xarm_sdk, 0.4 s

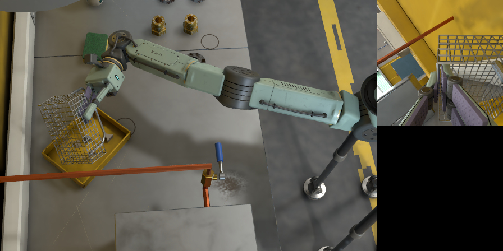R 964 -54 179, 40 91 14, 78 -26 -57, 3. Camera 828 637 1475, -8 -44 -89, -99 9 5
arm.set_servo_cartesian([963.5, -53.5, 179.0, -76.2, -54.2, -35.2])
arm.set_gripper_position(19)

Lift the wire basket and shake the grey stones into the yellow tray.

arm.set_servo_cartesian([958.1, -59.6, 181.0, -75.7, -54.3, -35.8])
arm.set_gripper_position(1)
